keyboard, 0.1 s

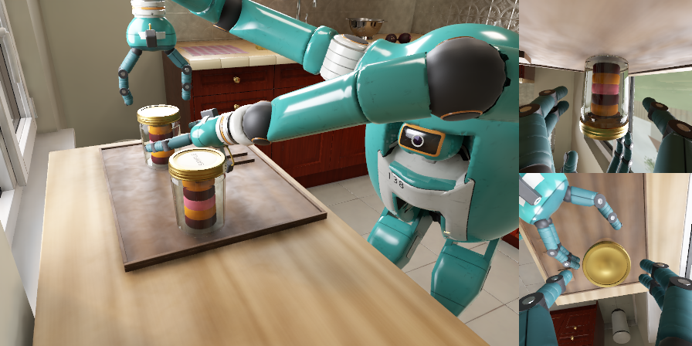R -204 199 750, 0 100 0, -96 0 -29, 97, tips 0 -57 146, 12 57 147, -12 57 147. L -170 285 728, -77 34 53, -57 0 -82, 107, tips 0 63 145, 12 -61 147, -12 -62 147. Base. Camera 363, 1 45 89, 100 -2 0

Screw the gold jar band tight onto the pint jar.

R> r16 L> d18 r5 s12
